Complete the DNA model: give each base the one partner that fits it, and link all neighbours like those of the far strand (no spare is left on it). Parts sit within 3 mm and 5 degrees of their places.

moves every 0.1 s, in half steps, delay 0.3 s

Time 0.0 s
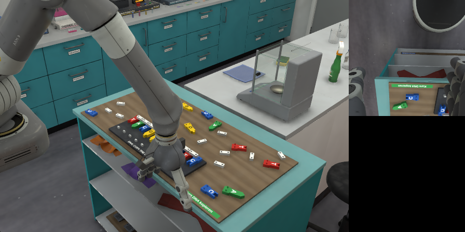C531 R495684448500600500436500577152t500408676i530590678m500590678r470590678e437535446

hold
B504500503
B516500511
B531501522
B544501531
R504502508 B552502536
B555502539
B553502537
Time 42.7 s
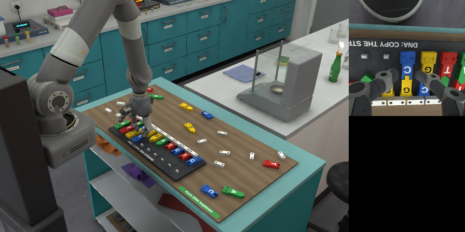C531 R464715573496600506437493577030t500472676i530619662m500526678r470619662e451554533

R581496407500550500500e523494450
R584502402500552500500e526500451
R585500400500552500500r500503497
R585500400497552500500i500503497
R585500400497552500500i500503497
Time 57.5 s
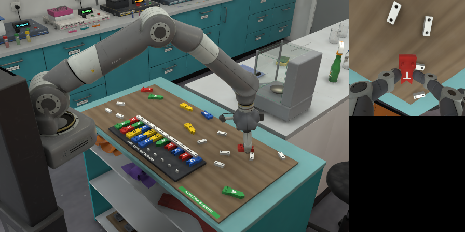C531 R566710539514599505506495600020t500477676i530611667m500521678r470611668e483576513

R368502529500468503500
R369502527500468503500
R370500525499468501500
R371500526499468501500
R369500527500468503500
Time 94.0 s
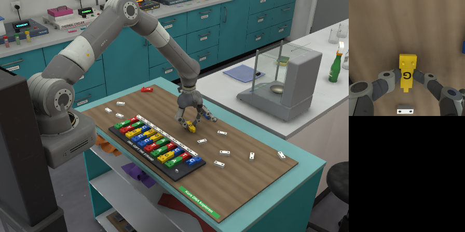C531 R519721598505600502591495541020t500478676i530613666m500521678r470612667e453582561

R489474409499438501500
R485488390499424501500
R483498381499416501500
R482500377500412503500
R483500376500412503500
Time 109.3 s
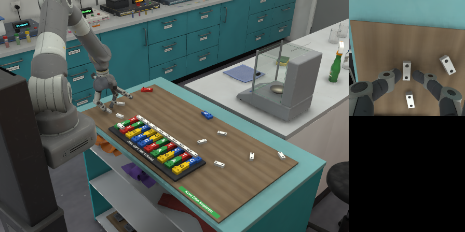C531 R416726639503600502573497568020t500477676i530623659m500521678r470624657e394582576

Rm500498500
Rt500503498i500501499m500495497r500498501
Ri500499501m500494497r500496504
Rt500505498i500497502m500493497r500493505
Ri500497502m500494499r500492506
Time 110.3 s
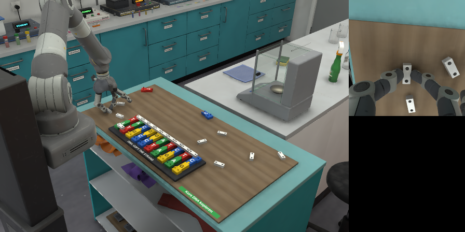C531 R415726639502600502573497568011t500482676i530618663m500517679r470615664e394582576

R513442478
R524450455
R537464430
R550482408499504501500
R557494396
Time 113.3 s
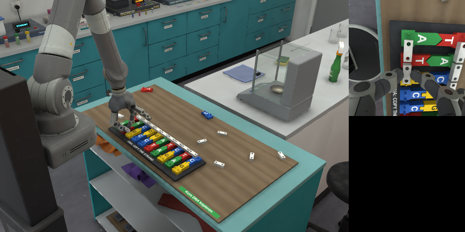C531 R445719584507600506575491565011t500482676i530611667m500516678r470610668e421557555

hold
hold
Rt500502500m500497499
Rt500501500m500499500
Rt500498500m500502500
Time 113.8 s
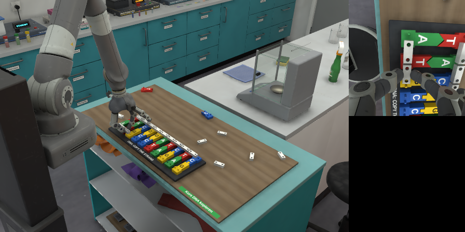C531 R445720584507600506575491565011t500482676i530611667m500516678r470610668e421557555

Rt500497500m500503500
hold
hold
Ri500506496r500506495
Rt500500499i500510493m500500499r500510492
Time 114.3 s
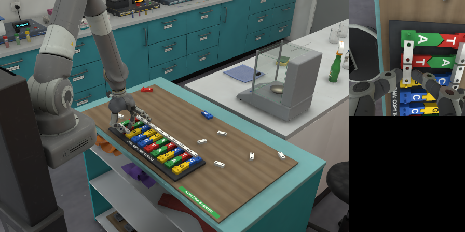C531 R445720584507600506575491565017t500479677i530611667m500519679r470610668e421557555

R501498499t500499499i500511492r500511491
R501494499i500508494r500509493
R500488500i500504496m500501500
R499480501t500499500r500503498
R497472505500498500500i500502498r500501499
R495466512
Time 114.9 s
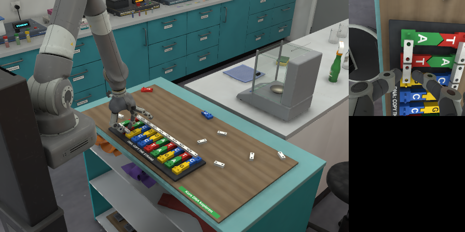C531 R445719584507600506575491565018t500478676i530622659m500519678r470622659e421556554

R491468532500494500500
R484476557499490501500r500501499
R475486581497486503500e459516526
R470496599497484503500e461528537
R467502607497482503500e472536544
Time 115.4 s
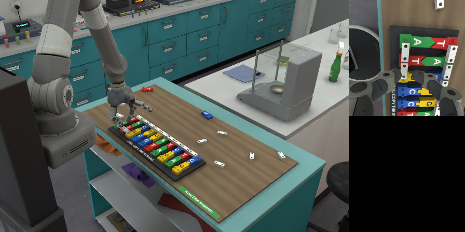C531 R443711591506600506572492569019t500477676i530624657m500520678r470624657e414553552

R468506606497482503500e480542544
R472514595499484501500e487544543
R477524577499486501500
R483530553500490500500
R491532529501496501500
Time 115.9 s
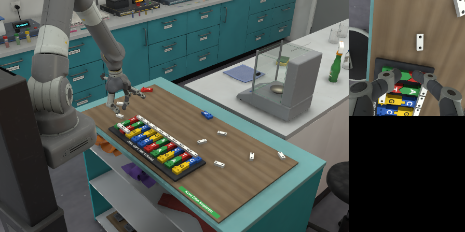C531 R435711616503600503562496579019t500477676i530624657m500520678r470624657e406563564

R496528511
R501520501
R500512497
hold
R500502500
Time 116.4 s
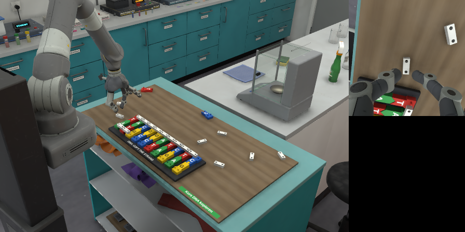C531 R432719627502600502557497582019t500477676i530624657m500520678r470624657e407571570

hold
hold
R500506500
R500516500
R500524500
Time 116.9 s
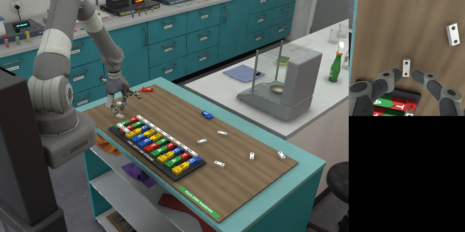C531 R432720627502600503557497582019t500477676i530624657m500520678r470624657e407572571

R500526500
R500520500
R500514500t500504500m500496500
R501508499t500505500m500495500
R501504499
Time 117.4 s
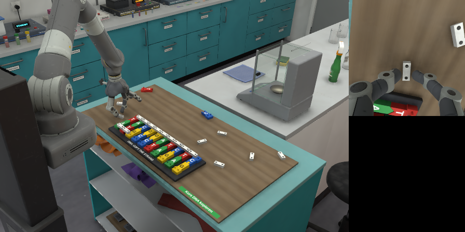C531 R432725627502600503557497582019t500477676i530624657m500520678r470624657e408576573

Rt500505500m500495500
Rt500502499i500499501m500497498r500499501
Ri500494505m500495498r500495504
Ri500493506r500494505
Ri500492506m500496499r500493506
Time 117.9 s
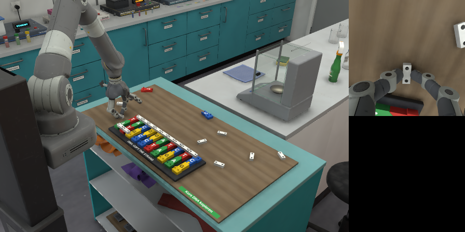C531 R432727627502600503557497582012t500481676i530624657m500517678r470624657e408576574

R500496500i500492506r500494505
R500488500i500493505r500494505
R500472500t500503499r500494505
R500458497
R504446489
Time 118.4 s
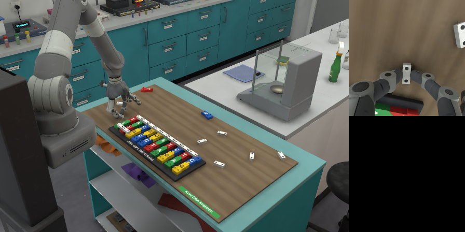C531 R432725627502600503557497582012t500481676i530613666m500516678r470615665e408576573

R510442472500504500500i500499501r500501499
R522450446500508500500
R536464417500512500500
R546482392499516501500r500499500
R551496377497518500500
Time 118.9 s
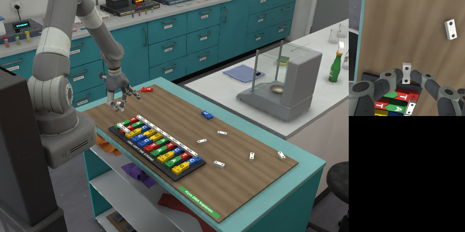C531 R435711618502600504560496580012t500481676i530611668m500516678r470613666e408564564

R553502370497518500500r500497502
R550506376499518501500
R543512395499516501500
R533516420499512499500
R519520452499508499500
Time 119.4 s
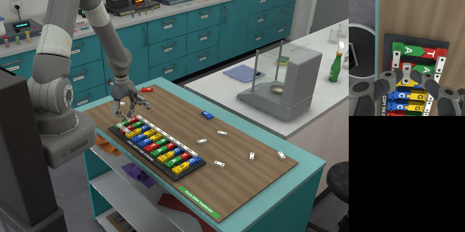C531 R448711587502600503572496569012t500481676i530611668m500516678r470611668e419553551

R509520476
R505516493
R501510499
R500506500
hold
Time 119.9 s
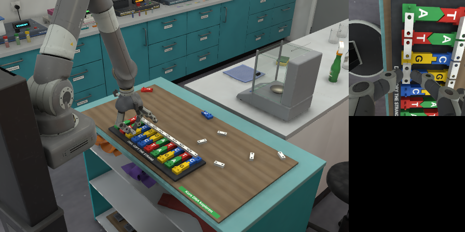C531 R453715575503600502576496565012t500481676i530611668m500516678r470610668e427554549

hold
hold
R500502503500498500500
R501506504500494500500
R501508501
R500510500
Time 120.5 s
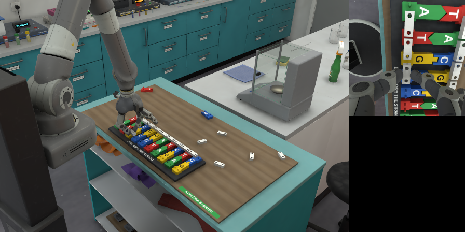C531 R453716575503600502576496565012t500481676i530611668m500516678r470610668e427554550

R500510500
R500510500
R500510500
R500506500
R500502500
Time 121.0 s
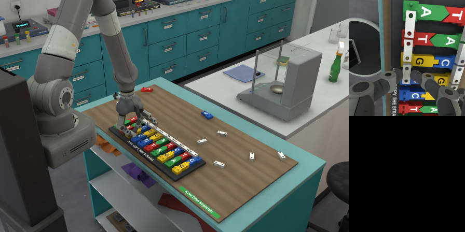C531 R453719576503600502574497567012t500481676i530611668m500516678r470610668e429556552

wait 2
Rt500502499m500497499
Rt500501500m500499500
Rt500499500m500501500
Rt500498500m500502500
hold
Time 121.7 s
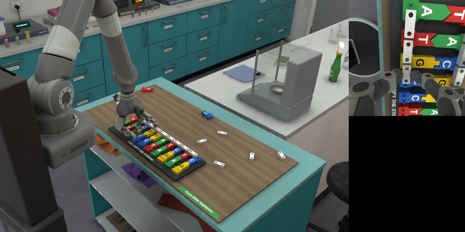C531 R453720576503600502574496567012t500481676i530611668m500516678r470610668e430557552

hold
Rt500499500i500502498m500502500r500503498
R500496500t500499500i500508494r500508494
R500488500t500498500i500511492m500502500r500511492
R500480500i500510492r500510492
R500474503i500506495m500501500r500507494
R496468514500496500500i500503497
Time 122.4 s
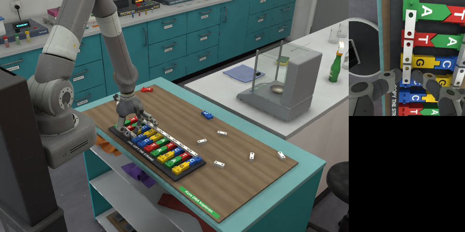C531 R453719576503600502574497567017t500479676i530615665m500519678r470615665e429556551

R489468533500492500500r500503498
R481474563500486500500
R473482593500480500500i500505496e454512530
R466492616500474500500e456526544
R461500628500470500500e466536549
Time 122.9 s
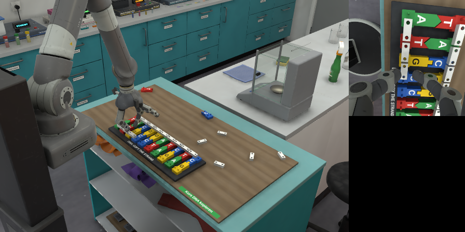C531 R452712581503600503572496570020t500477676i530621660m500520678r470624657e422552549

R462500632500470500500i500501499
R461500634500470500500
R459500632500470500500
R459502632503470500500
R462506629503470500500
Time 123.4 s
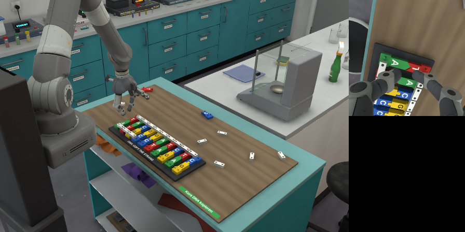C531 R442710615502600502551497586020t500477676i530625657m500520678r470625657e412563563

R466512618503472500500
R470520599503478500500
R480528571503484500500
R490532541503492500500
R497530518503496500500
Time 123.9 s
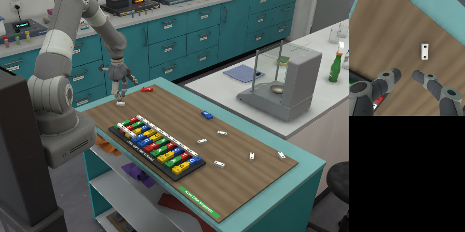C531 R430713652501600502523498597020t500477676i530625657m500521678r470624657e409581576

R500524506
R501516499
hold
hold
hold
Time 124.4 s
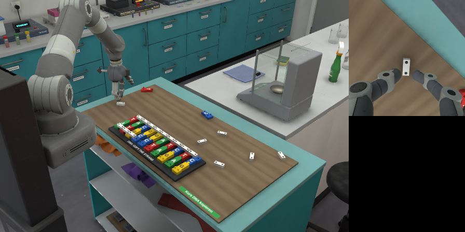C531 R429720657501600503519497598020t500477676i530625657m500521678r470624657e410589580

hold
R500508500
R500516500
R500524500
R500526500
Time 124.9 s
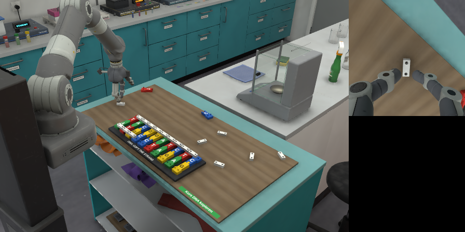C531 R429721657501600503519497598020t500477676i530625657m500521678r470624657e410589580

R500520500
R500514500t500504500m500495500
R501508499t500505500
R501504499m500495500
Rt500505500m500494500
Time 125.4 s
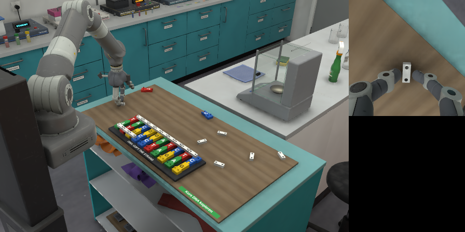C531 R429727657501600503519497598017t500478676i530625657m500519678r470624657e410593582

R500500500t500501499i500499501m500496498r500499501
Rt500502499i500496504m500495498r500496503
Ri500494505r500495505
Ri500494505r500494505
R500496500i500496503r500493506
R500488500
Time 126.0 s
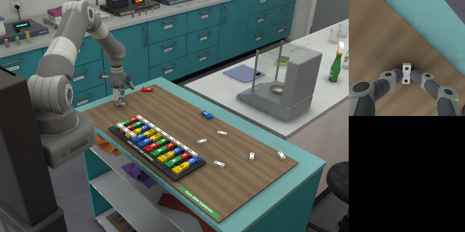C531 R429727657501600503519497598012t500481676i530623658m500516678r470622659e410593582

R500472500
R500458497i500503498r500501499
R504446489500502500500
R509440476500506500500
R519450449500512500500
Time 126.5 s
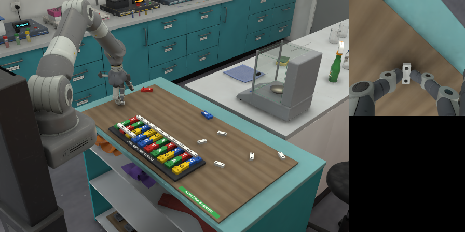C531 R429723657501600504519496598012t500481676i530613667m500516678r470615666e410589581

R529464421499518501500
R537482397499522501500
R541494383500526500500e506440455
R543500377499526499500
R543500374497526500500
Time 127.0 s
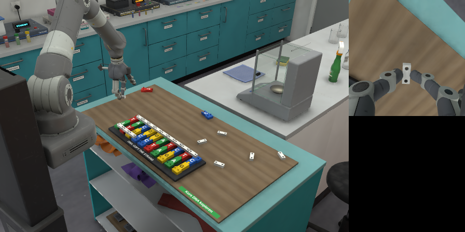C531 R435710640501600504532496595012t500481676i530616665m500516678r470614666e412572570

R546500374497528500500
R546500374499528501500
R543500374499526501500
R542500375497526500500
R543502379497528500500
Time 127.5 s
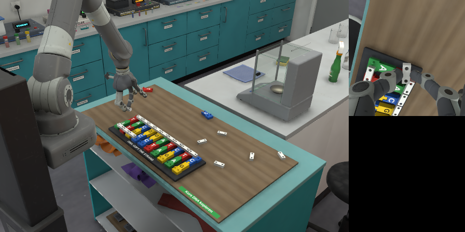C531 R447710605502600504555496583012t500481676i530616665m500516678r470614666e417558557

R541506383499526501500
R534512400499520501500
R527516425499516499500
R516520454499510499500
R506520479
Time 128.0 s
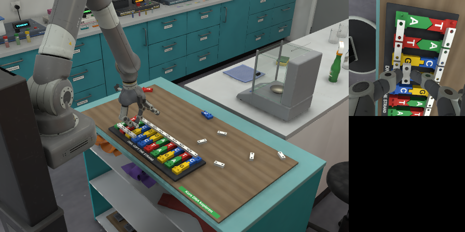C531 R459711573502600503574496568012t500481676i530616665m500516678r470614666e428551545

R503516492497502500500
R501512499
R499506501500500500500
hold
hold
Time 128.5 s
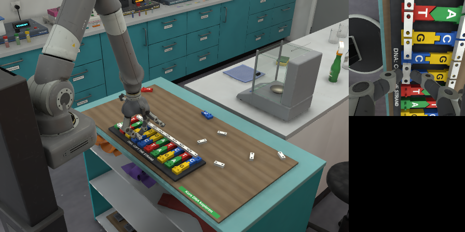C531 R461716566503600502577497564012t500481676i530616665m500516678r470614666e434553546

R501502501499496501500
R503506503499494501500
R503510503
R501510501
R500510500
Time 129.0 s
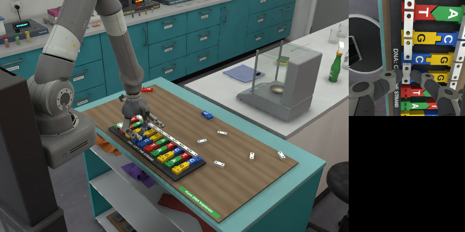C531 R461717567502600502576497565012t500481676i530616665m500516678r470614666e434554546

R500510500
R500508500
R499506499
hold
hold
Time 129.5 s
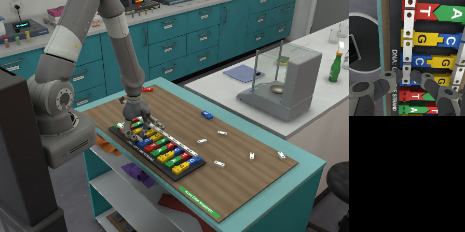C531 R461719567502600501575497566012t500481676i530616665m500516678r470614666e437556548

hold
Rt500502499m500498499r500502499
Rt500501500i500501500m500499500r500501500
Rt500499500m500501500
Rt500498500m500502500
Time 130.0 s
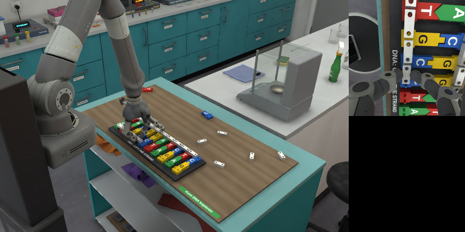C531 R461720567502600502575497566012t500481676i530616665m500516678r470614666e437556548

Rt500498500
Ri500499501
Rt500499500i500501499m500502500r500503498
R500496500i500505496r500507494
R500480500i500507494
R500450500i500507494r500508493
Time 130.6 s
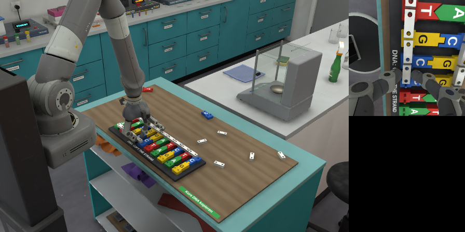C531 R461720567502600502575497566016t500479676i530616664m500518678r470613667e437556548

R500424500t500499500i500505496m500501500r500506494
R500412500r500505496
R500416500499500501500
R500434500
R500456500
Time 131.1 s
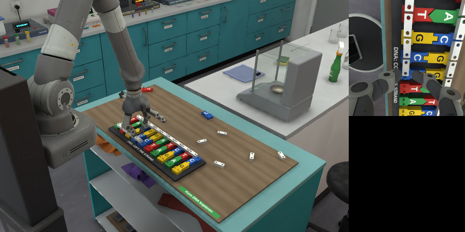C531 R461705567502600502575497566019t500478676i530624657m500520678r470623658e426546539

R500480500
hold
hold
hold
B500500499
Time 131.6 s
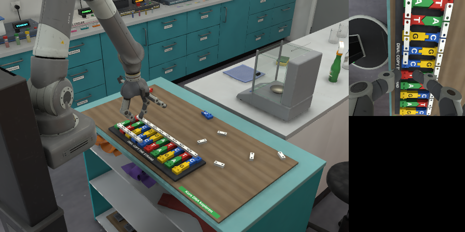C531 R461694567502600502575498566019t500477676i530624657m500520678r470625657e420541531

B500500496
B500500490
B500500483
B500500476
R501500499 B500500470
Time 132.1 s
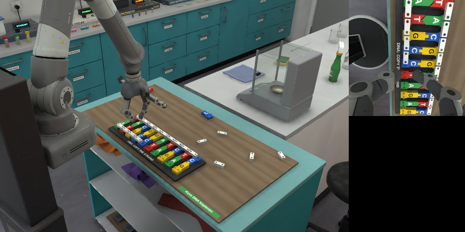C531 R462694566502600501576498565019t500477676i530624657m500520678r470625657e421541531

B500500465
B500500460
B500500455
R501500498 B500500450
B499500445
